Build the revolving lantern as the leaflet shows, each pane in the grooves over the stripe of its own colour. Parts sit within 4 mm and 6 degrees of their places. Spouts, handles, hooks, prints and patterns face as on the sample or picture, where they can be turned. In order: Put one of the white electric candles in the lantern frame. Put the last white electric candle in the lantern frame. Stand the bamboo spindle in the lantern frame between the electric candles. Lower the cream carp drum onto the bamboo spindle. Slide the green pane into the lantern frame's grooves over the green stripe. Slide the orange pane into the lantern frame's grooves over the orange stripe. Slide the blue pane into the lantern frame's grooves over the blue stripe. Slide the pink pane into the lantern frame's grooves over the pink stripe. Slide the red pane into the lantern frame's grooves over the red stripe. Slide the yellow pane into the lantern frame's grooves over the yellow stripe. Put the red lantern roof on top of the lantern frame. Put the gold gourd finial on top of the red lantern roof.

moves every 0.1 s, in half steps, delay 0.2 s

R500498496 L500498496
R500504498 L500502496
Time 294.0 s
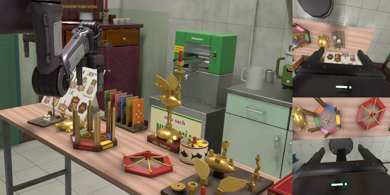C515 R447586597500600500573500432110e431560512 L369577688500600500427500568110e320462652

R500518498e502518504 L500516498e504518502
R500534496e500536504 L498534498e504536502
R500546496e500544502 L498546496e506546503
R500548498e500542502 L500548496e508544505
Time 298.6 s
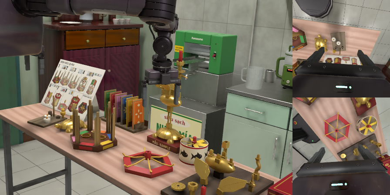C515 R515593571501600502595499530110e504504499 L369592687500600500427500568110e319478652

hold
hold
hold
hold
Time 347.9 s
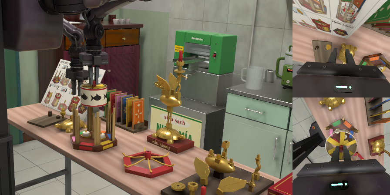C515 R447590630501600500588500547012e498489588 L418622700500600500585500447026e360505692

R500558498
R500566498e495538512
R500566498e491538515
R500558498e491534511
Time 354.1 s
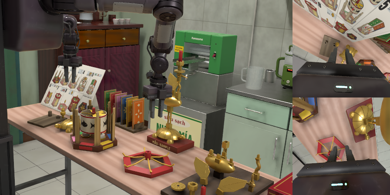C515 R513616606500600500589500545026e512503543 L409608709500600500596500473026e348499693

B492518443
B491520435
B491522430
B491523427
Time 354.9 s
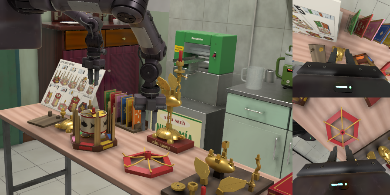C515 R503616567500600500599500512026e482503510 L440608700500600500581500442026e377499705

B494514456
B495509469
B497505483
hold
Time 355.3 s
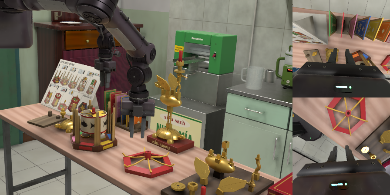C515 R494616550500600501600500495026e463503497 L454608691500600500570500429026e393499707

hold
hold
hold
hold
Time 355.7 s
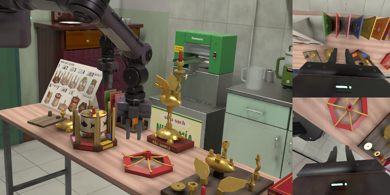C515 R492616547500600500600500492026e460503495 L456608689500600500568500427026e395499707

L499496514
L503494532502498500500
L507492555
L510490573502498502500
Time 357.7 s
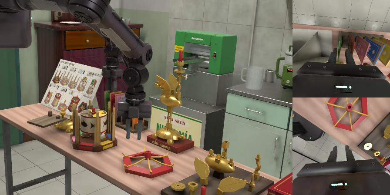C515 R492616547500600500600500492026e460503495 L459623712498600502570502428026e400509704

L498530500
L496526500
L498514498
hold
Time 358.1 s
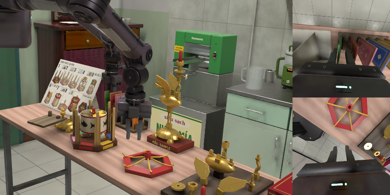C515 R492616547500600500600500492026e460503495 L459629712498600502570502428026e402512702

hold
L496498500500500500474
hold
hold
hold
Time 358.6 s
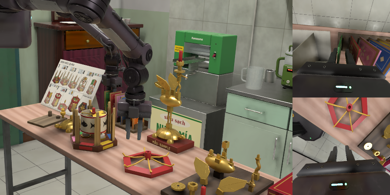C515 R492616547500600500600500492026e460503495 L459631712499600502570502428026e403513702

hold
hold
hold
hold
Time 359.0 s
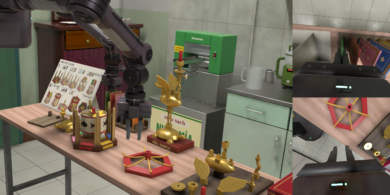C515 R492616547500600500600500492026e460503495 L459631712498600502570502428004e403513702

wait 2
L498480498e506486499
L498460498
L498432500
L496412498
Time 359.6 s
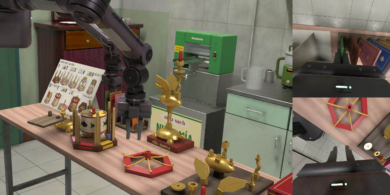C515 R492616547500600500600500492026e460503495 L459630712498600502569502428004e402512702

L498396498
L496394496
L491396483
L483404464
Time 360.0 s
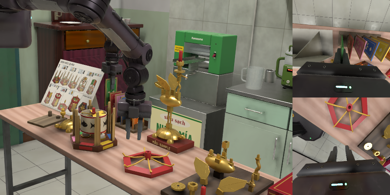C515 R492616547500600500600500492026e460503495 L459612712499600502570502428004e397502706

L473426437500504500500e475468508
L465452417e482476504
L460472404500504500500
L460482400498506500500
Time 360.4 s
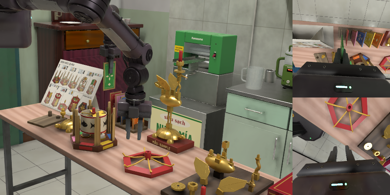C515 R492616547500600500600500492026e460503495 L455591702499600502568502427004e387492710

L460486400
L460486400498504500500
L459486398498506500500
L459486398498506502500e529490488
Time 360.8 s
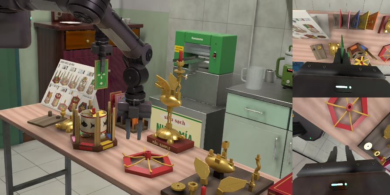C515 R492616547500600500600500492026e460503495 L448587683500600502566501425004e385491710

L458488400498504500500e538486481
L460490402498504500500e542492482
L462500406498504500500e550500476
L465512419500504500500
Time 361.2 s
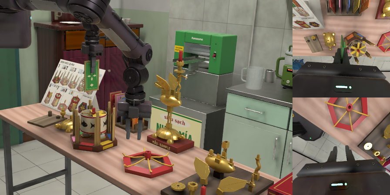C515 R492616547500600500600500492026e460504495 L440585661500600501563501423004e390489708

L478526450
L490532479498502500500
R498498502 L496522498
hold
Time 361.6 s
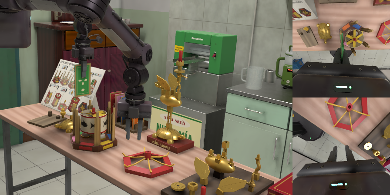C515 R492617547500600500600500492026e460503495 L433587644500600501561501421004e401490703

L496498502500500500500
L496498500
hold
L498504500
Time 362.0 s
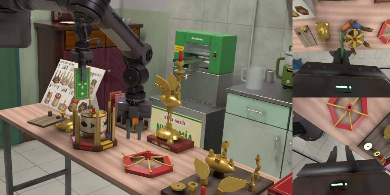C515 R492616547500600500600500492026e460503495 L433590644500600500561500421004e401492703

L496508502
L496514502500496500500
L496518502500490498500
L498520500500478498500
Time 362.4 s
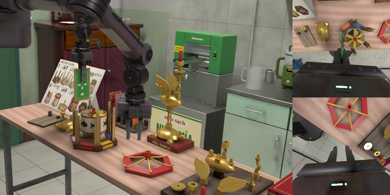C515 R492617547500600500600500492026e460503495 L433591644500600500561500421004e401493703

L498524500500472500500
L498526500500480500500
L496526500
L498516500
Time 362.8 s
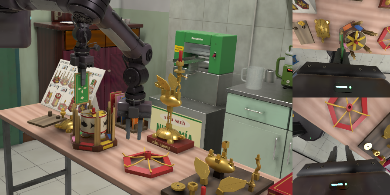C515 R492616547500600500600500492026e460503495 L433596644500600500572500430004e402496703

hold
hold
hold
L498514502
L498534502
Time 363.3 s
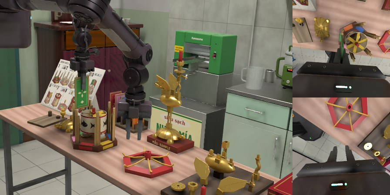C515 R492616547500600500600500492026e460503495 L433600644500600500574500433004e403498703

L498556502e517524491
L498572500
L498580500
L496578502
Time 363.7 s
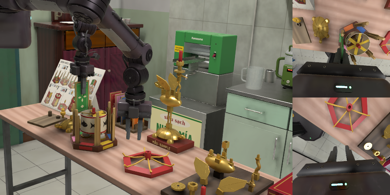C515 R492617547500600500600500492026e460504495 L433607644500600500574500433004e404501702

L496564502
L498546502
L498530502
L498520500
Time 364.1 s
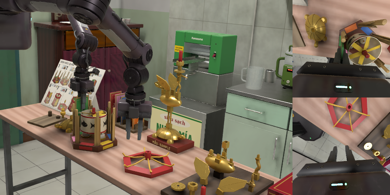C515 R492616547500600500600500492026e460504494 L433625644500600500574500433004e407512699

L498510500
hold
hold
L498498500500500500510
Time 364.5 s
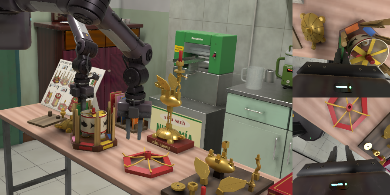C515 R492616547500600500600500492026e460504494 L433629644500600500574500433004e408514698

hold
hold
hold
hold
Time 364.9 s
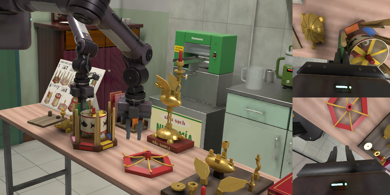C515 R492617547500600500600500492026e460504494 L433628644500600500574500433004e408514698

hold
L498484500
L498466500
L498442500
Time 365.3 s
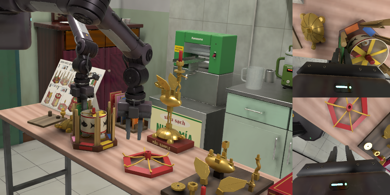C515 R492617547500600500600500492026e460504494 L433628644500600500574500433014e408514698

L498424502
L508412505
L521414512500500500506e493450509
L548440524500502500500
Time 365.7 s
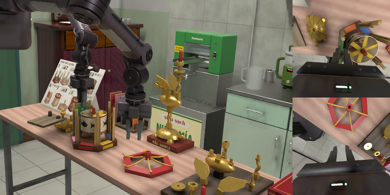C515 R492617547500600500600500492026e460504494 L433617644500600500574500433014e405508701

L571470536
L583496543500502502500
L587510544
L587516544500502500500
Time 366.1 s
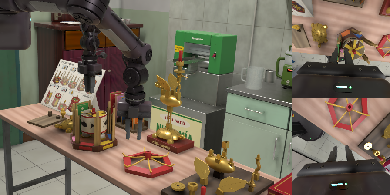C515 R492616547500600500600500492026e460504495 L443604649501600500573500432020e404500702

L585516543500502498500e534504473
L583514541500502498500e539504467
L585512541e543510462
L585514543500502500500e546516452
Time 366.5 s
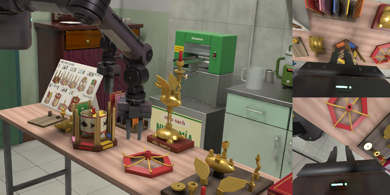C515 R492617547500600500600500492026e460504494 L462607659500600500572500431020e410501697

L585514543
L579516541500502498500
L571514538
L554508529502502498500
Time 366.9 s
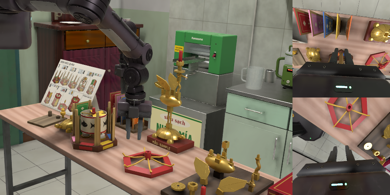C515 R492616547500600501600500492026e460504494 L481610668499600500571500430020e420503688

L534504519
L513500509
L500498504
L496498502
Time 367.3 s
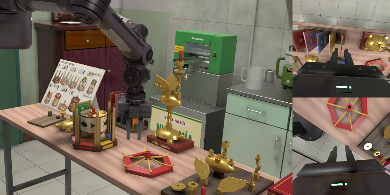C515 R492617547500600501600500492026e460504494 L495613675500600500570501429020e427508677

hold
L496502502
L496512502496500498500
L496524502494502495500
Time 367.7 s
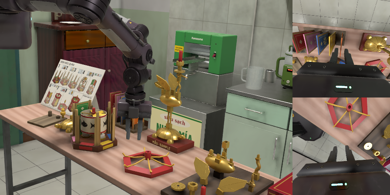C515 R492616547500600500600500492026e460504494 L495613675500600500570500429020e427509677

L496532504496502496500
L496536502
L496536500498500498500
L498534498
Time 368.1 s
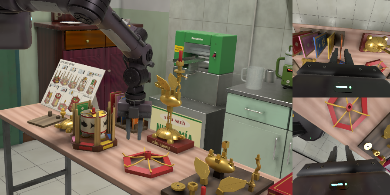C515 R492617547500600500600500492026e460504494 L495617676502600498570497428020e426511677

L496532500
L496532500
L496530500
L496526500
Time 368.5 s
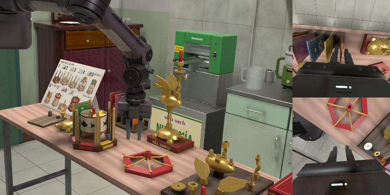C515 R492617547500600500600500492026e460504494 L495626675503600497570496428020e427517674

L496514500
hold
hold
L492496501500500500480
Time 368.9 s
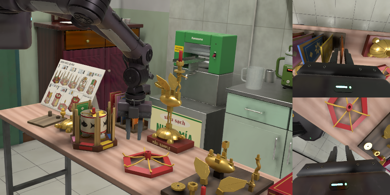C515 R492617547500600500600500492026e460504494 L496631675503600497569496428020e428522669

hold
hold
L494498499
hold
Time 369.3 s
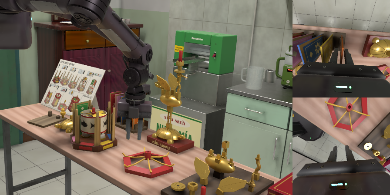C515 R492617547500600500600500492026e460504494 L495631676503600497569496428020e428522670

hold
hold
hold
hold
